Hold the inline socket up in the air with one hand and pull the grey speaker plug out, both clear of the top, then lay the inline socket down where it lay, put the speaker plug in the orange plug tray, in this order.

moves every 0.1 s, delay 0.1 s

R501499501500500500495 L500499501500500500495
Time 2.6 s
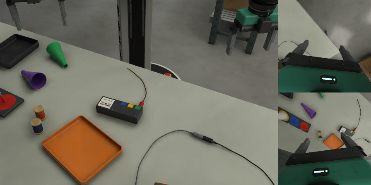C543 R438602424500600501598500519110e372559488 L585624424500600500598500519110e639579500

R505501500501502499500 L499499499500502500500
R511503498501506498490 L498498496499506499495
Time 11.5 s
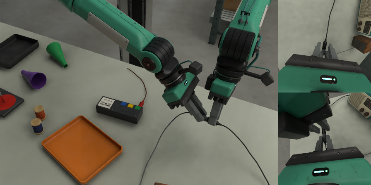C543 R548649380559574469451502413012e444574449 L554649377485595474453470417028e598592478

hold
L500499501
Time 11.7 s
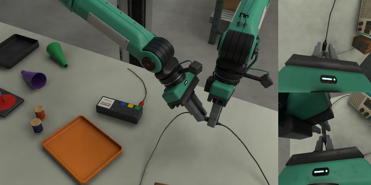C543 R548649381559574469451502413012e444574449 L554650376485595474453470417028e598593478

hold
L500499501499500500472
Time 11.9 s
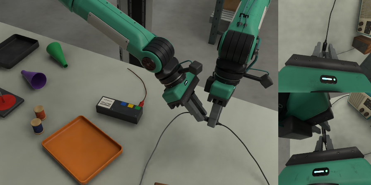C543 R548648381559574469451502413012e444574449 L554650376485595474453470417028e598593478

L500499502
hold
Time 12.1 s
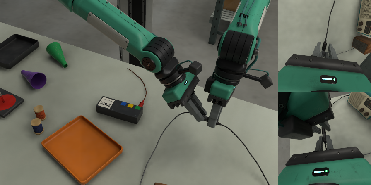C543 R548649380559574469451502413012e444574449 L554650376485595473453470417024e598593478

hold
hold
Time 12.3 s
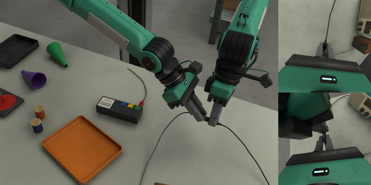C543 R547649381559574469451502413012e444574449 L554650376485595473453469417013e598593478

hold
R497498503
R494498504
R489499507 L501499501500500500500
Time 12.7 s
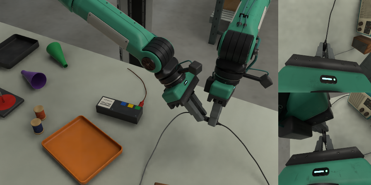C543 R547649381559574469451502413012e444574449 L554650376485595473453469417013e598593478

R485499509
R482499511
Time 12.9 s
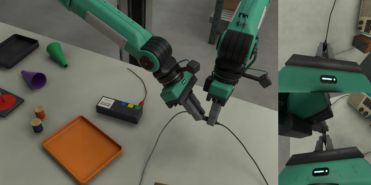C543 R546648381559574468451502413012e442573449 L553650377484595474452469418013e598593478

R483498511
R486499509 L500498502
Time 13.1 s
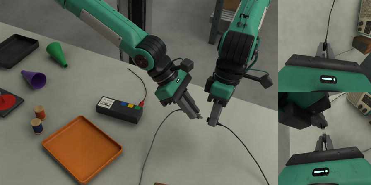C543 R542648383559574468451502413012e438571450 L554650376485595473453469417013e598593478

R491499507
R495499504
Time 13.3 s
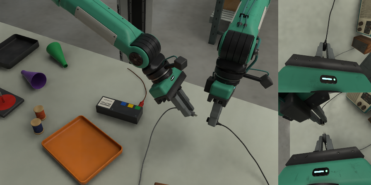C543 R539648385559574468451502413012e435570450 L554650376485595473453469417013e598593478

hold
hold
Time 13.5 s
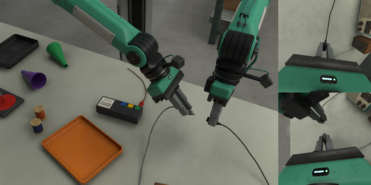C543 R538648386559574468451502413012e434569451 L554650376485595473453469417013e598593478

hold
R496489501500498500500 L500503502501500499500
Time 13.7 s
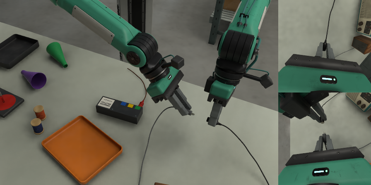C543 R538648386559574469451502413012e434569451 L554650376485595473453469417013e598593478

R491478501500496500500 L500507501501501497500
R483466500500494500500 L499515501502502493500
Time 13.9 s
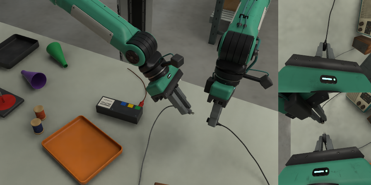C543 R537646386560574470453502412012e433569451 L555651376486596474452471417013e598593478

R476459499500493501500 L499520502503502491500
R470457497500492501500 L499524502504502490500
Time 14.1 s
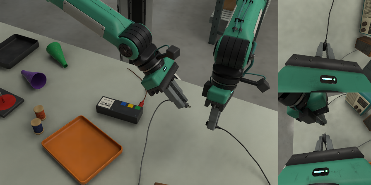C543 R533639386561574472457502410012e428568452 L554655376491597476449475418013e595594477

R467460496500491501500 L501523501504502490500
R462466494500491501500 L501521502503502492500
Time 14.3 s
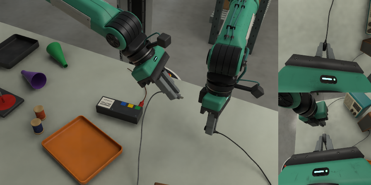C543 R526630385562575476462501407012e421567453 L554660376497598479446481418013e589595476

R458471493500491501500 L501517502502501494500
R456478492500491501500e479504507 L501513502
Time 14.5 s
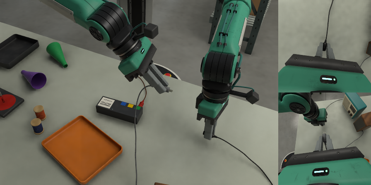C543 R515622383563575481470501405012e412568456 L554666376503598481444486418013e581597475

R454485490500492501500 L500510502
R452494489500492501500 L502507503
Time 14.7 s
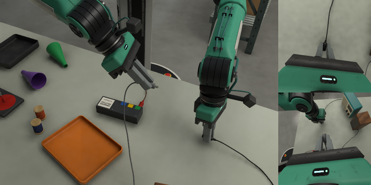C543 R508619382563576484475501403012e410568457 L554667376504598482444487418013e579598475

R452503490500491502500 L501504503500500500510
R453514490500491502500 L501501502500500500509
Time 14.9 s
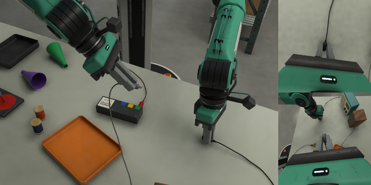C543 R498619379564576488480501402012e405569459 L554669376504598482444487418013e579599475

R456521490500492501500 L500499502
R461529491500492501500
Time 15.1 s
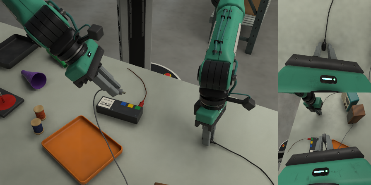C543 R488622377564577492487501401012e403573460 L554669376504598482444487418022e578599475

R466535493499491501500
R472540495499491501500e507522497
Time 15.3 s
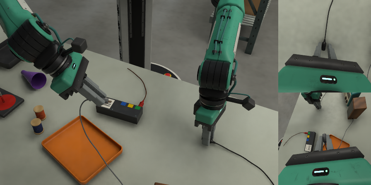C543 R479629375564577496493500400012e401577460 L554669376504598482444487418022e578599475

R476544496500492502500e514522493
R481545497500492502500
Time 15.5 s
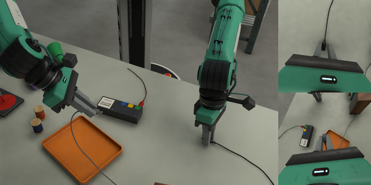C543 R472640374563577501501500400012e403584460 L554669376504598482444487418022e578599475

R486544498500493501500
R491535500499494501500
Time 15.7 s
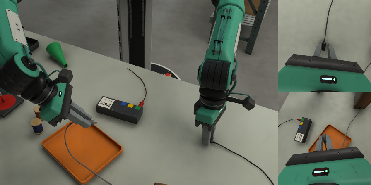C543 R469647373563578504505500400012e404586459 L554669376504598482444487418022e578599475

R496522501499496501500
R499509501
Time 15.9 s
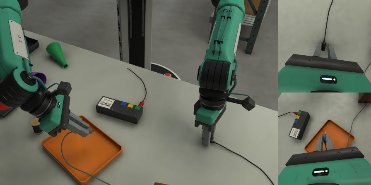C543 R468655373562578506509500400012e407591458 L554669376504598482444487418022e578599475

hold
hold
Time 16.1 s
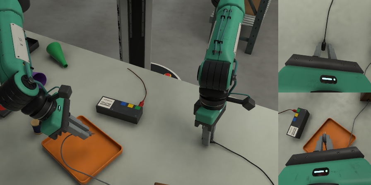C543 R468656373562578506510500401012e408592458 L554669376504598482444487418022e578599475

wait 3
R501498502 L502498504
hold
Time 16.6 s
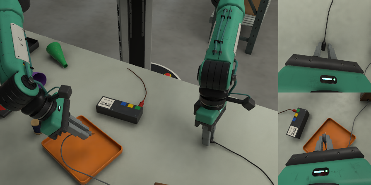C543 R468656373562578506510500401012e408592458 L554669376504598482444487418022e578599475

hold
R501498501 L501499503
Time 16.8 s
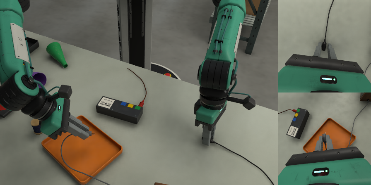C543 R468656373562578506510500401012e408592458 L555669376504598482444487418022e579599475

hold
R501499501 L501498503
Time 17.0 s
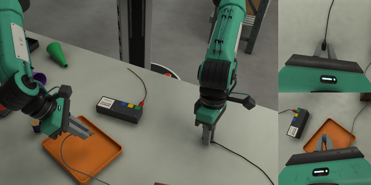C543 R468656373562578506510500401012e408592458 L554669376504598482444487418022e579599475

R502504500 L501492503e498494499
R503511499 L500483504500500500507
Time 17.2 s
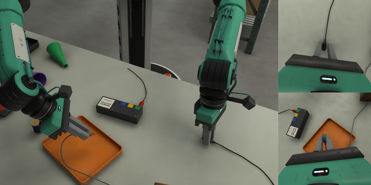C543 R468656373562578506510500401012e408592458 L554669377504598482444487418022e580599475

R503518498 L500470505
R503520498 L499459507500501500509
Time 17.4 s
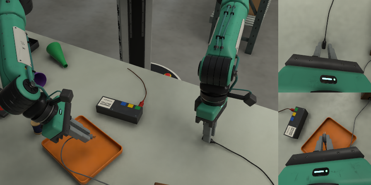C543 R468659372562578506510500401012e410594457 L554665377504598482444487418029e582597475

R502518500 L500454507
R501512501 L499456507500500500500
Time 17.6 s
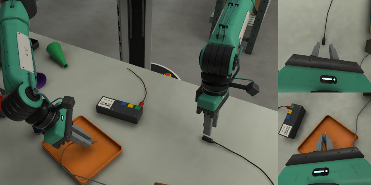C543 R469664371562578506510500401012e413597456 L554656378504598481443487419032e586593475

R500507502 L500465506
R500503501500500500518 L500477504
